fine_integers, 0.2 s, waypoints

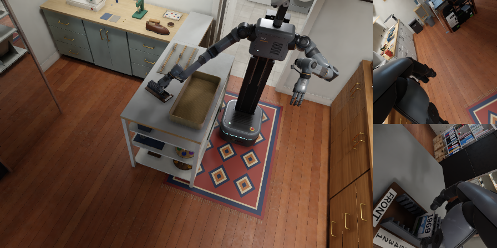R 502 -734 64, -11 -34 -93, 84 -54 9, 36, tips 16 11 123, 27 82 125, 6 43 71, -13 41 63. L 570 207 380, 0 0 -100, -100 0 0, 96, tips 17 13 122, 29 -106 123, 6 -107 125, -18 -107 121. Base. Camera 1910 -186 1583, -59 -13 -79, -29 96 6
50183,-73447,6438,25239,13548,-3837,3557,1644,1055,12327,2672,8182,12541,560,4343,7106,-1323,4073,6293,57028,20735,37988,22208,-22209,1,9600,1695,1267,12196,2906,-10600,12348,560,-10692,12459,-1799,-10702,12099,0,0,0

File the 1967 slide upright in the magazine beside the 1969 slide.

50189,-73450,6443,25240,13547,-3836,3607,1658,1071,12328,2642,8264,12540,560,4351,7412,-1327,4001,6598,57011,20741,37995,22199,-22199,-18,9600,1695,1267,12196,2906,-10599,12349,560,-10691,12459,-1799,-10702,12099,-1,-4,2
